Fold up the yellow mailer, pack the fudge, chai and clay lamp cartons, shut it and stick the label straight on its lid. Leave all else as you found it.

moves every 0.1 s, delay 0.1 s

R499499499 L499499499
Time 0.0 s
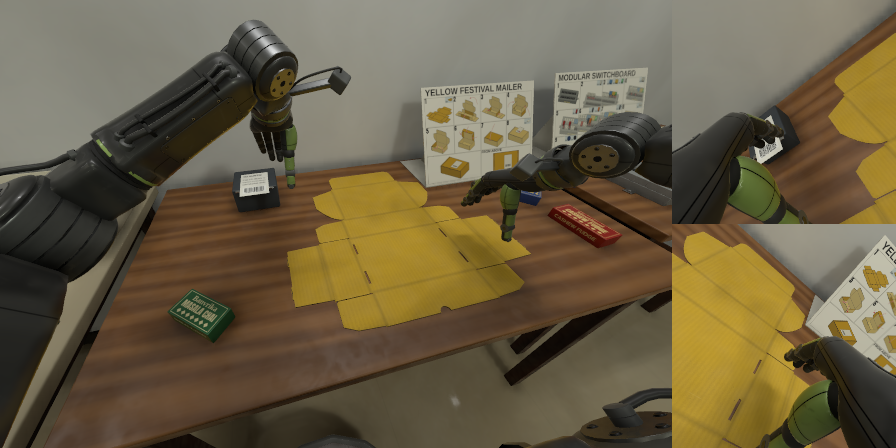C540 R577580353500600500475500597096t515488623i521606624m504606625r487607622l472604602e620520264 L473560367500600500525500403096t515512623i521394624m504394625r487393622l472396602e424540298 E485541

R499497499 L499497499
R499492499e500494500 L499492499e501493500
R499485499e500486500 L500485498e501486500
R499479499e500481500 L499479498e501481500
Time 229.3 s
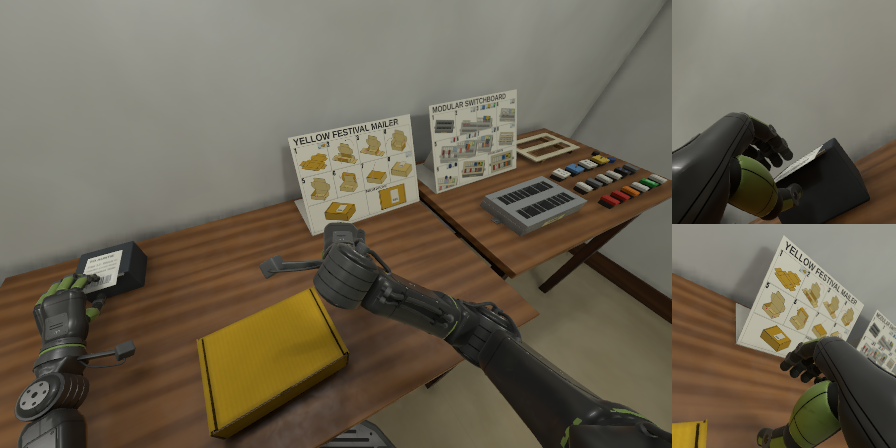C545 R497605333500597525501475597070t515504624i521589625m504589626r487590622l473588609e561607293 L361624327465550579521587454027t515474624i521432625m504432625r487431621l473429609e424626215 E500545

L502498499
Lt500495500i500504500m500504500r500505500l500505500
L501499500
Lt500495500m500504500r500505500l500505500
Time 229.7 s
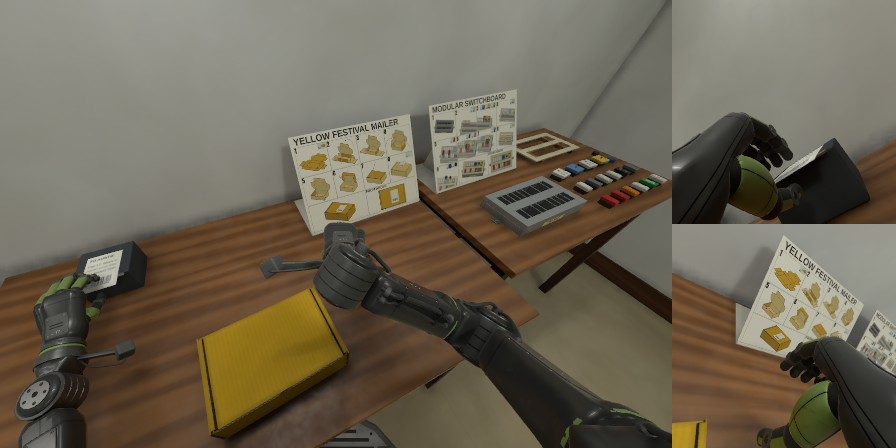C545 R497605333500597525501475597070t515504624i521589625m504589626r487590622l473588609e561607293 L361624327465550579521587454024t515472624i521434625m504434625r487434621l473431609e423626216 E500545

Lt500496500i500504500m500504500r500505500l500505500
Lt500496500m500504500r500505500l500505500
Lt500496500i500504500m500504500r500505500l500505500
Lt500496500i500504500m500504500r500505500l500505500
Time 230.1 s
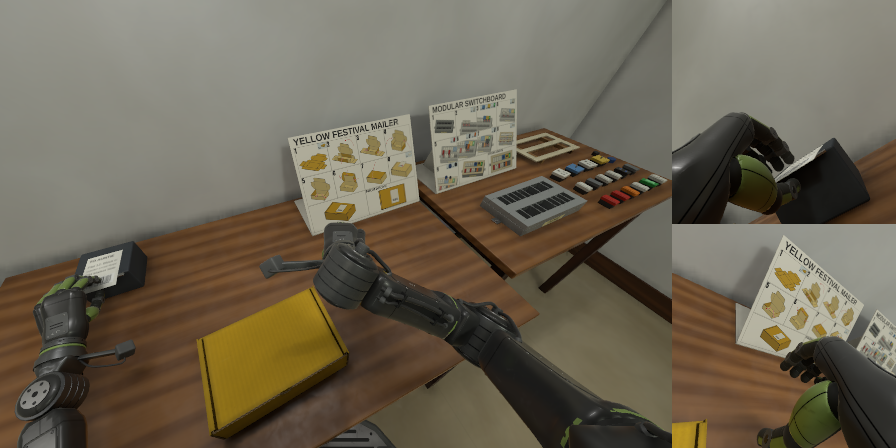C545 R497605333500597525501475597070t515504624i521589625m504589626r487590622l473588609e561607293 L361624327465550579521587454014t515467624i521438625m504439625r487440622l473437609e423626216 E500545

Lt500496500i500504500m500504500r500505500l500505500
Lt500496500i500504500m500504500r500505500l500505500
Lt500496500i500504500m500505500r500505500l500505500
Lt500496500i500504500m500505500r500504500l500504500
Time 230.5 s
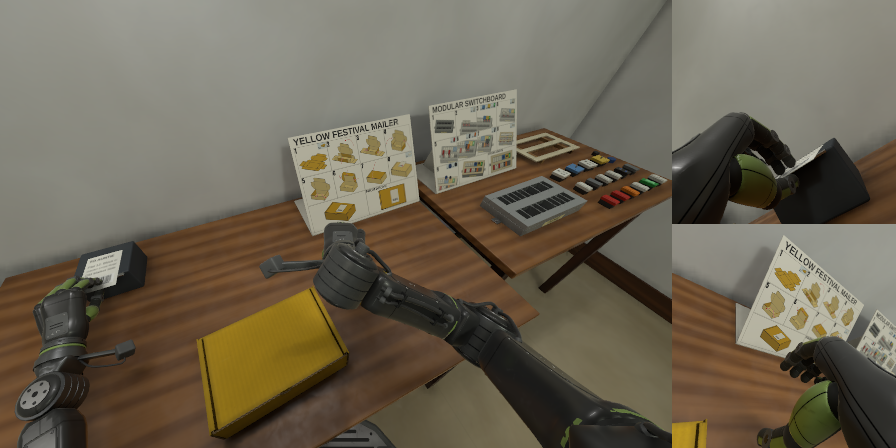C545 R497605333500597525501475597070t515504624i521589625m504589626r487590622l473588609e561607293 L361624327465550579521587454004t515462624i521443625m504443625r487446622l473444609e424626216 E500545

Lt500495500i500504500m500505500
Li500505500m500499500r500501500
Lt501490497i500503499m500503499r501502499l500503500
Lt503473488i499511495m500507496r501504498
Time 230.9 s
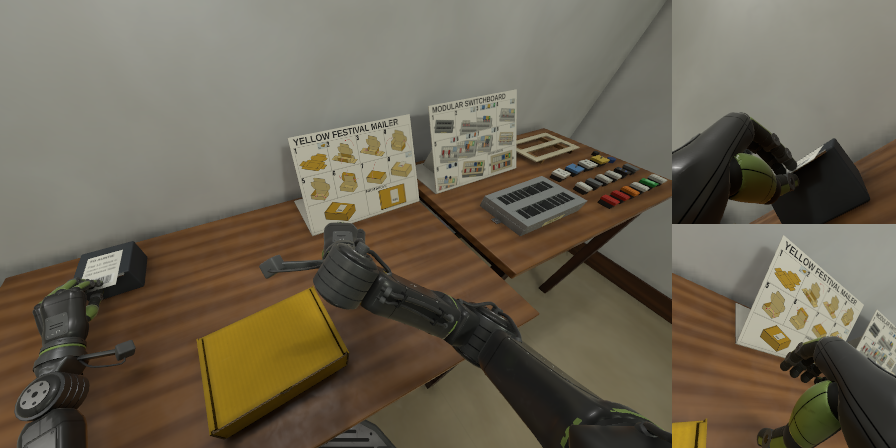C545 R497605334500597526501474597070t515504624i521589625m504589626r487590622l473588609e561607294 L361624327465550579521587454001t515462626i521446626m504446626r487448622l473447609e423626216 E500545

Lt505460477i498519489m501512493r501506497
Lt506458474i498522488m501514492
Li498523488m501515492r501507497l500501500
Lt506462476
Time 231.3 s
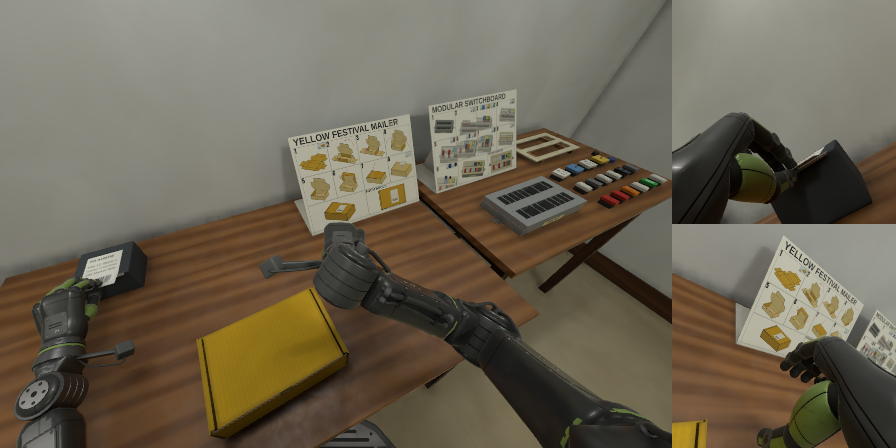C545 R497605333500597526501474597070t515504624i521589625m504589626r487590622l473588609e561607294 L361623327464549579520587455000t515457624i521447625m504446625r487448622l473449609e423626216 E500545

hold
Lm504515492r502507497
hold
hold
hold
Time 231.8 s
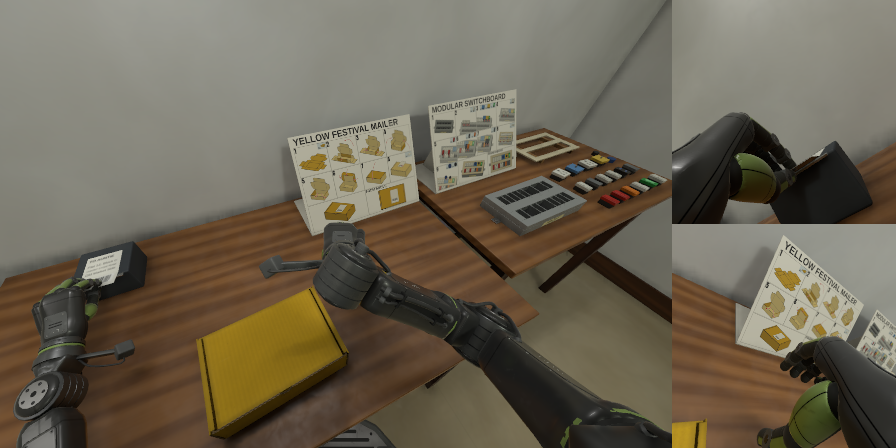C545 R497605333500597526501474597070t515504624i521589625m504589626r487590622l473588609e561607294 L361623327464549579519587455000t515457624i520447625m501446625r488448622l473450609e424626216 E500545

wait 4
L500501499
L499493501499499499500m504516491
L497482502
L496469505
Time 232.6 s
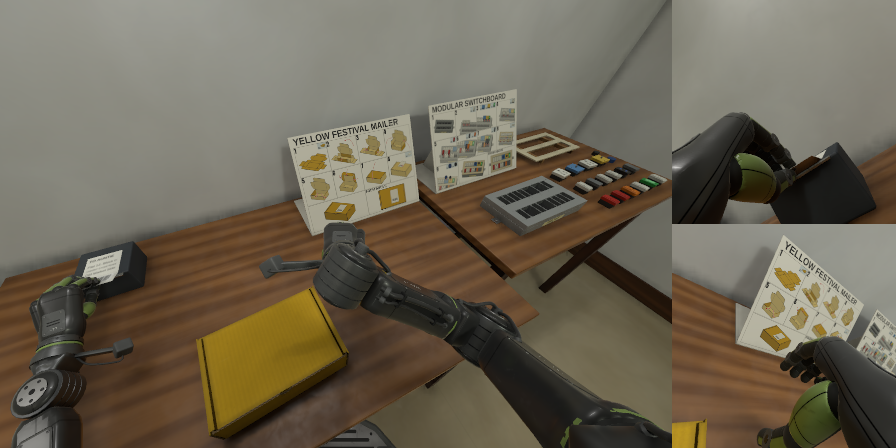C545 R497605333500597525501475597070t515504624i521589625m504589626r487590622l473588609e561607293 L360620328464550579520587454000t515456623i520447625m505447625r488450621l473450609e417623212 E500545

L495460507t505464477m500514492r500504498e437460482
L496454509501500500500e441456491
L497456510e450457498
L499471507t504465478m496513493e470473501
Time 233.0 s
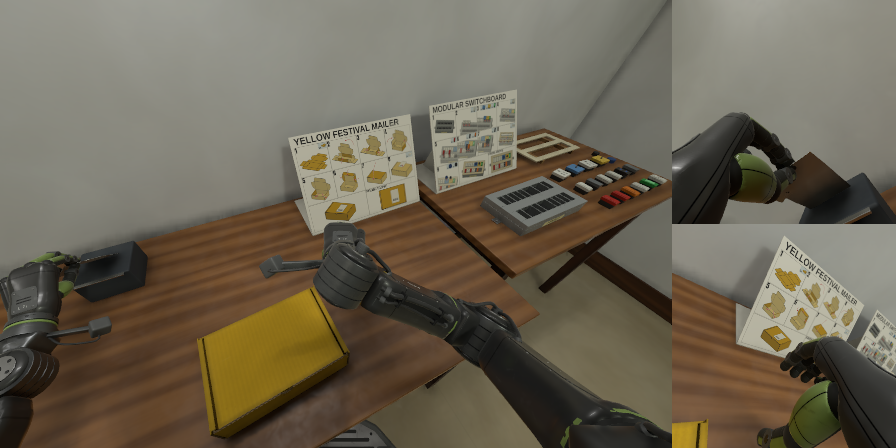C545 R497605334500597526501474597070t515504624i521589625m504589626r487590622l473588609e561607294 L359603332464550579521586454000t516455623i521447625m509447625r488454619l473450609e392605207 E500545

hold
L501497500
Lt505465479i498524487m496514492
B499500500
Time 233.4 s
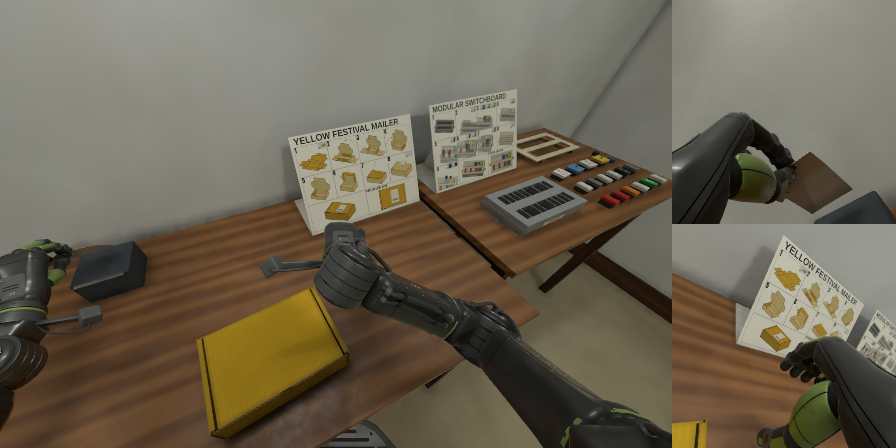C545 R497605333500597525501475597070t515504624i521589625m504589626r487590622l473588609e561607294 L359600332464550579521586454000t516455623i521446625m509446625r488454619l473450609e389602208 E500545

B493498500
B482494500
B469489500
Lm497515491 B457485500
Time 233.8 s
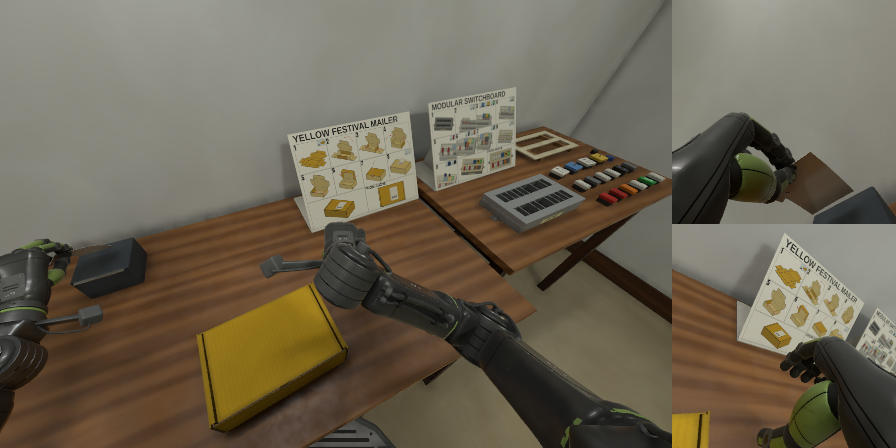C545 R498606332500597525501475597070t515504624i521589625m504589626r487590622l473588609e562607291 L359601331464551579521586454000t516455623i522447625m508446625r488454619l473450609e391602205 E500545

B448483500
B443481500
B441480500
Lm504513493 B443481500
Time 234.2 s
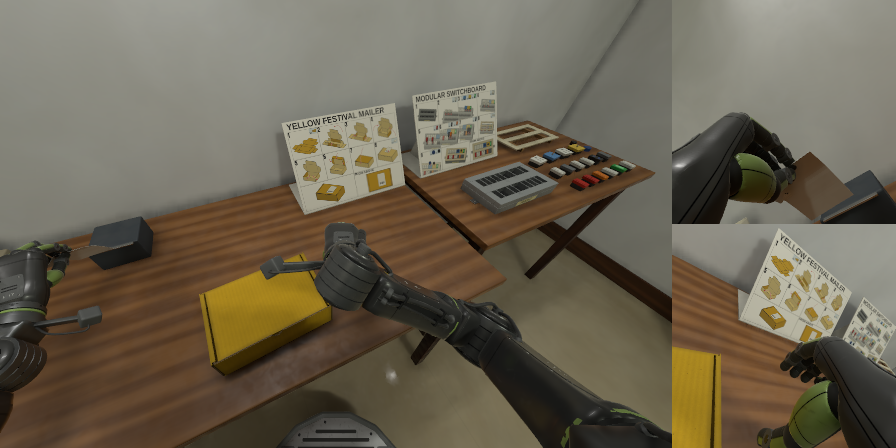C545 R498605333500597526501474597070t515504624i521589625m504589626r487590622l473588609e561607294 L359600332464550579521587454000t515455623i521446625m501447625r488454619l473450609e390602208 E500545

B448483500
B455485501
Lt505466480m502515492 B464488501
B476492500
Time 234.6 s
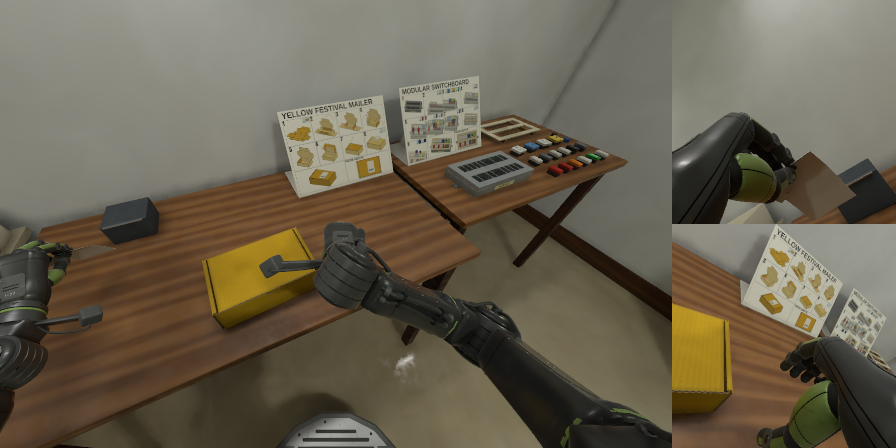C545 R497605334500597526501474597070t515504624i521589625m504589626r487590622l473588609e561607295 L359600333464550579521587455000t516455623i521446625m504446625r488454619l473450609e389602209 E500545

B489496500
hold
hold
hold
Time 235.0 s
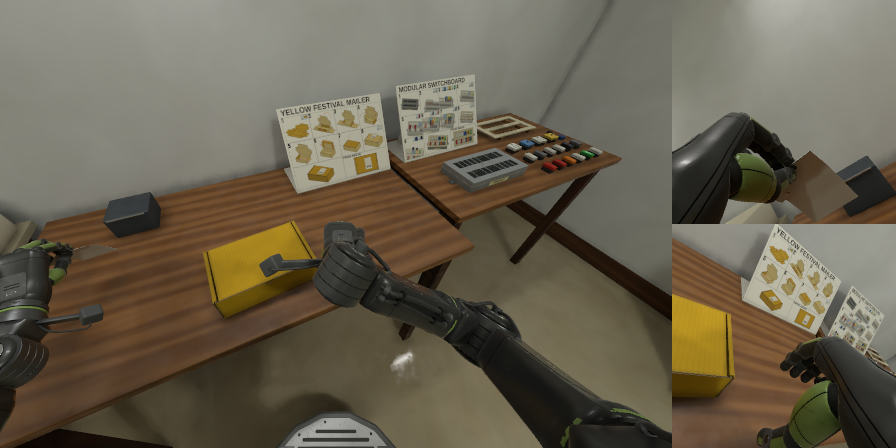C545 R497605334500597525501475597070t515504624i521589625m504589626r487590622l473588609e561607293 L359601333464550579521586454000t516455623i521446625m505447625r488454619l473450609e389602208 E500545

hold
hold
hold
hold
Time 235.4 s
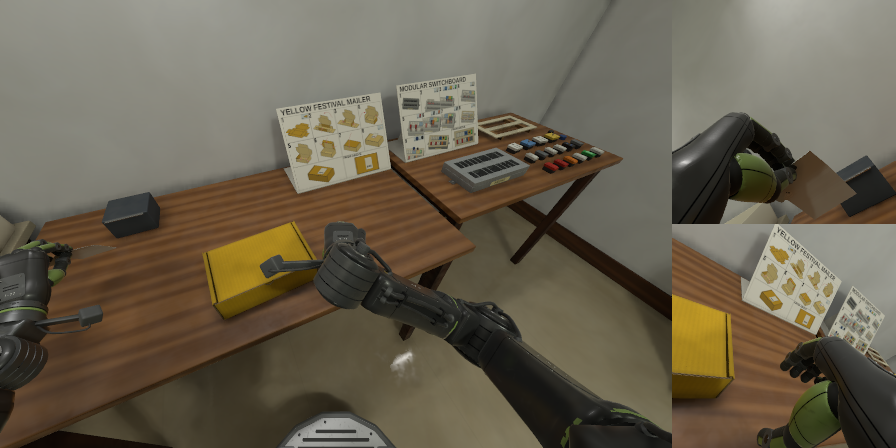C545 R497605334500597526501474597070t515504624i521589625m504589626r487590622l473588609e561607294 L359600332464550579521587454000t516455623i521446625m505447625r488454619l473450609e389602208 E500545

hold
R498500505499492499500t500504500i500496500m500496500r500497500l499500500 L525498504
R495500509499485499500t500513500i500488500m500488500r500488500l499491500 L549497508500499500500e500503506
R495500510499482499500i500488500m500488500r500488500 L559497510e502509511
